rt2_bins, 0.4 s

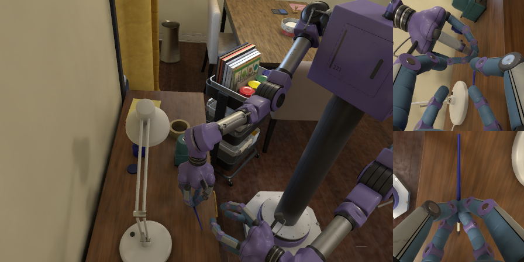R 748 -58 43, 11 16 -98, 44 -89 -10, 0, tips 0 -9 180, 12 0 180, 0 11 179, -12 1 179. L 734 78 104, 19 -97 -17, -91 -10 -41, 60, tips 0 40 179, 40 0 179, 0 -40 179, -40 0 179. Camera 1130 386 926, -47 -57 -68, -82 57 8

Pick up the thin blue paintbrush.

0 127 113 134 143 101 169 255 128 128 128 128 128 128 128 128 128 128 128 128 128 128 128 129 126 127 178 128 128 128 128 128 128 128 128 128 128 128 128
